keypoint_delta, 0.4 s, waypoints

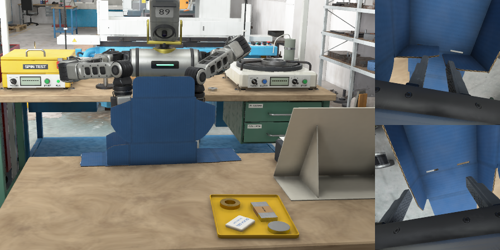R -211 482 1737, 5 100 -5, 17 -6 -98, 100. L 32 500 1737, -1 100 -4, -11 3 99, 34. Base. Camera 1433, 1 26 97, 100 -2 0

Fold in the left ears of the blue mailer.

R395518475569490373563474539 L500521501502498512502501503 B500500500
